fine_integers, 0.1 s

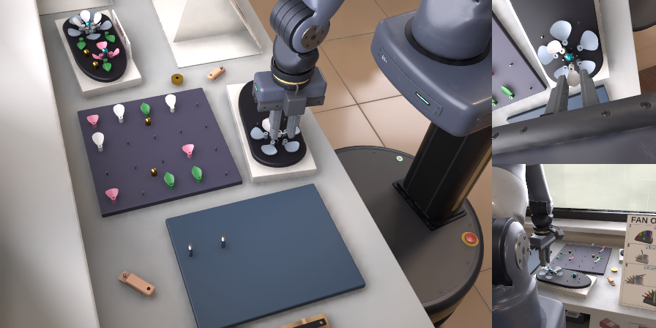R 441 33 82, 1 4 -100, -96 27 0, 19. Base. Camera 863 580 815, -35 -53 -77, -88 47 7
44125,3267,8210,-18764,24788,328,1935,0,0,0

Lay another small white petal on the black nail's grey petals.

44181,3317,7662,-18894,24732,200,26,8,17,0
